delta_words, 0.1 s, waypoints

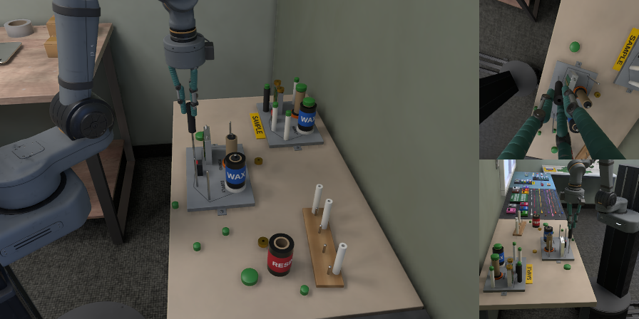R -134 529 890, 0 100 1, 39 -1 92, 20. Base. Camera 718, 0 62 78, 100 0 0

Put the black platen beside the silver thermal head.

R down 5 near 1 tipnear 1 close 10 B500500500
